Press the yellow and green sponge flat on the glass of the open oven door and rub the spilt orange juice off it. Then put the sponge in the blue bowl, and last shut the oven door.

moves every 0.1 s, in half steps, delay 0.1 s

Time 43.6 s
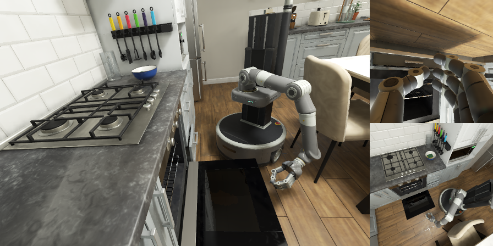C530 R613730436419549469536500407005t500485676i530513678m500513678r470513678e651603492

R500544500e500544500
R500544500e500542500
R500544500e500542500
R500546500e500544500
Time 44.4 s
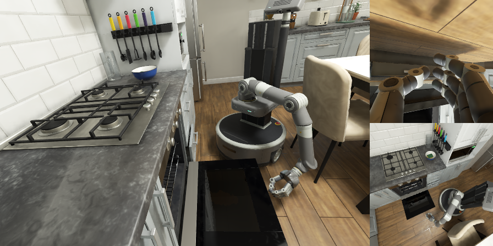C530 R613750436419549469536500407005t500485676i530513678m500513678r470513678e651623492

R500526500e500526500
R500516500e500516500
R500508500
hold
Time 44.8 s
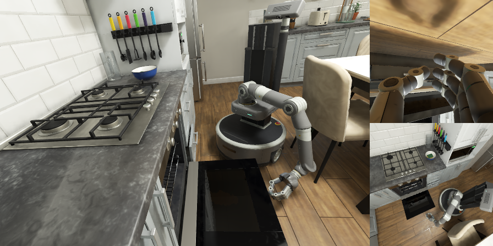C530 R613755436419549469536500407005t500485676i530513678m500513678r470513678e651629492

hold
hold
R481504499
R458508499
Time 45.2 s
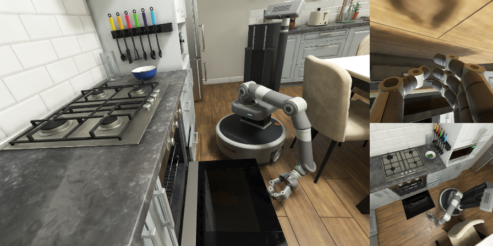C530 R613755436419550468536500407005t500485676i530513678m500513678r470513678e651630492

R431512498501500498500
R410512495
R411494493
R430474494
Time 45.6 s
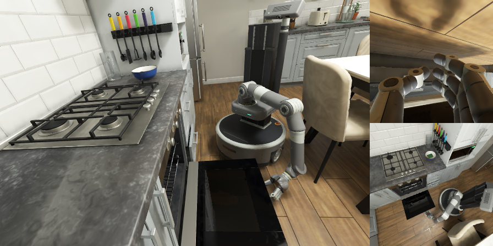C530 R596757435419550469536500407005t500485676i530513678m500513678r470513678e644630489

R459452494
R482436496
R488412495
R487398497
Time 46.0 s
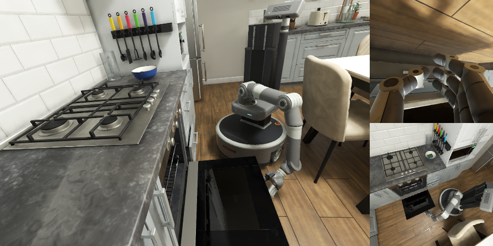C530 R589746434420551468537500407005t500485676i530513678m500513678r470513678e640619488

R483392498
R479390499500504500500e475404521
R471392501r500499500
R467394501
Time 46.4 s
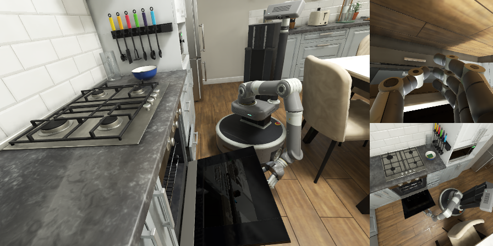C530 R586723434420551469537500407005t500485676i530513678m500513678r470514678e637599492

R463394502499502498500r500498500
R459394503501502496500
R453396504501504496500
R449398503502504493500
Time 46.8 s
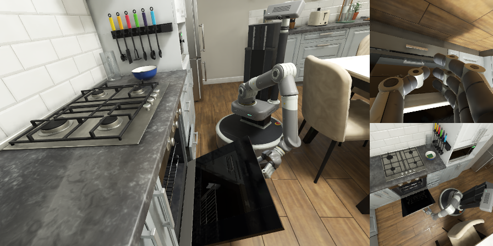C530 R578700435421552469537500407005t500485676i530513678m500513678r470514679e630578500

R443402503502502493500
R437402504502502493500r500498499
R433408505504502491500r500498499
R431412506502502491500
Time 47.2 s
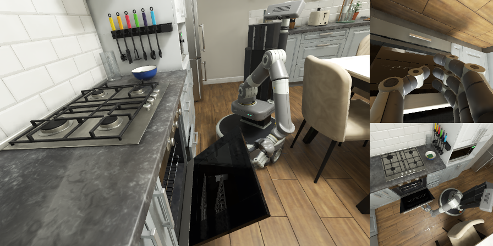C530 R566679436424557470537501407005t500485676i530513678m500513678r470513678e620561512

R425416506502502493500
R421418505502502493500
R415422506502502491500
R413428507504502491500
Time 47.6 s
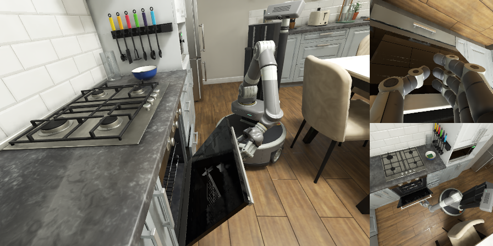C530 R550661437427562472537500407005t500485676i530513678m500513678r470513678e610550525

R408434506504502491500
R406438506502502491500
R408444506502502493500
R413454507502500493500
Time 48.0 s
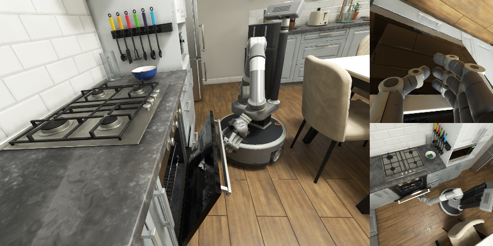C530 R531648439431567474536501407005t500485676i530513678m500513678r470513678e601544534

R425464506500500494500
R437470504501500496500
R451480503
R457484503499500498500
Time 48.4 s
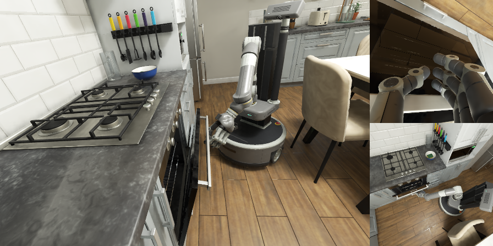C530 R516641440434570475536501407004t500485676i530513678m500513678r470512678e595543537

R463488502
R468490502
R469492502
R469492502r500501500
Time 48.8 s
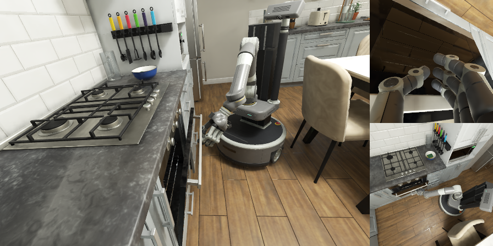C530 R508638441434571475536500407004t500485676i530513678m500513678r470512678e592544537

R469492502
R471492501
R480496501
R486498502
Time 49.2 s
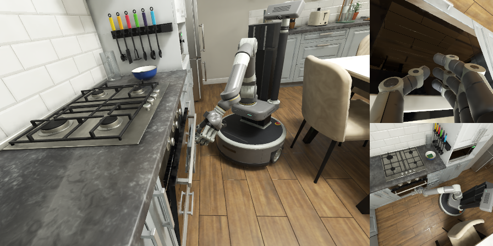C530 R502636441434571475535500406004t500485676i530513678m500513678r470513678e589544537

hold
hold
R500500500
hold
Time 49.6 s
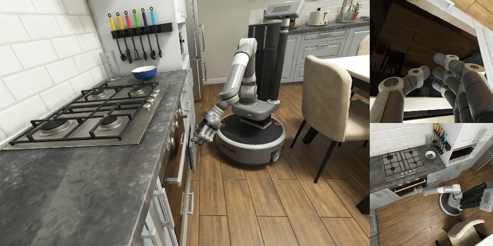C530 R501636441434571475536500407004t500485676i530513678m500513678r470513678e589545537

R502500499t500496500i500505500m500505500r500505500
R518498499t500487500i500513500m500513500r500513500
R539494500t500479500i500521500m500518500r500518500
R568488500t500474500i500523500m500519500r500524500
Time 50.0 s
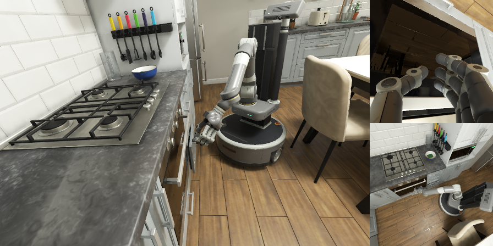C530 R503636441434571475536500407018t500478676i530520678m500520678r470520678e589544537

R592486502t500472500i500526500m500522501r500527501
R604486501i500519500m500521500r500521500
R598486501r500512500
R577488500
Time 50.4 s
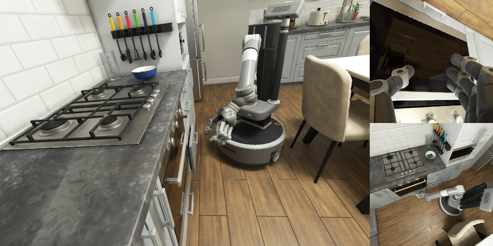C530 R523633441434571474536500407071t500451676i530547678m500545678r470548678e597541542

R549494499
R525498500i500501500
Rm500501500
hold
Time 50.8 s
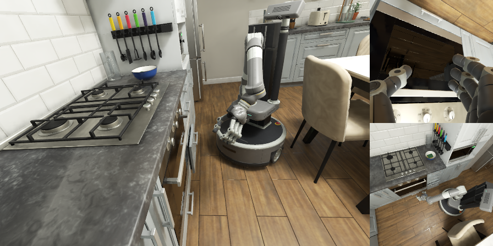C530 R533632441434571475536500407079t500448676i530550678m500550678r470550678e600540545

hold
hold
hold
hold
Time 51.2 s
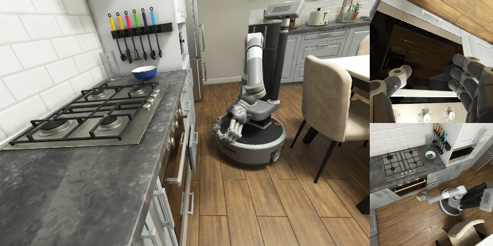C530 R533632441434571475536500407079t500447676i530550678m500550678r470550678e600540545

hold
hold
hold
hold
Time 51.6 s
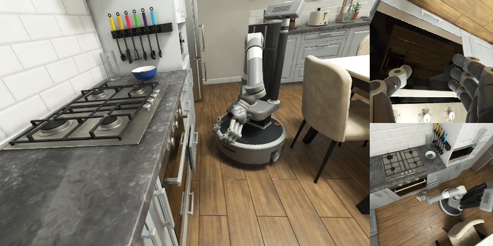C530 R533632441434571475536500407079t500447676i530550678m500550678r470550678e600540545

hold
hold
hold
hold
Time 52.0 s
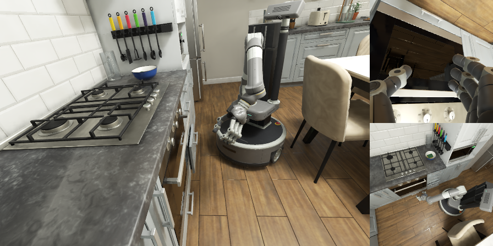C530 R533632441434571475536500407079t500447676i530550678m500550678r470550678e600540545

hold
hold
hold
hold
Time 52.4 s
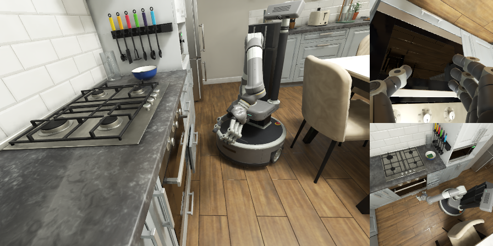C530 R533632441434571475536500407079t500447676i530550678m500550678r470550678e600540545

done
